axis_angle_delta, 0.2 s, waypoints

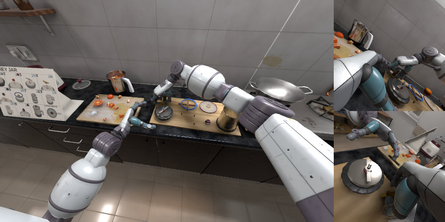R 762 143 22, 0 0 -100, -38 92 0, 19, tips 24 31 133, 25 86 135, 9 54 93. L 607 185 71, 55 -78 -30, -83 -54 -13, 119, tips 21 26 145, 30 -143 146, 6 -143 147. Base. Head 10 47. Camera 213 14 545, 67 12 -73, 17 -99 0

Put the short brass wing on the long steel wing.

right position: 0.1 -0.2 -1.0; gripper: 1.9; thumb: 0.0 0.0 0.0; index: 0.0 0.0 0.0; middle: -0.1 0.0 0.0
left position: 0.0 0.0 0.0; thumb: 0.0 0.1 0.0; middle: 0.0 0.0 0.0
base: 0.0 0.0 0.0
